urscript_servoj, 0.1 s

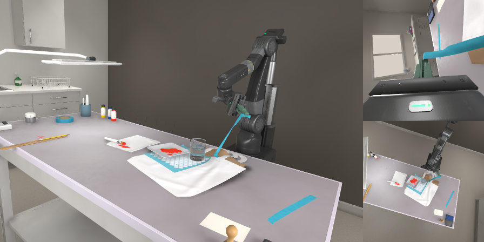R joints 15 3 111 82 64 155, 431 99 246, 57 77 -29, -9 -30 -95, 2. Torso joints 453. Camera 1458 490 450, -79 -57 -23, -59 80 7
servoj([0.2548, 0.0567, 1.9410, 1.4354, 1.1114, 2.6978])
rq_move(251)
set_torso([0.453])

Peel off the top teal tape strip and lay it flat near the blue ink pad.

servoj([0.3040, 0.0334, 1.8937, 1.4069, 1.1568, 2.7099])
rq_move(255)
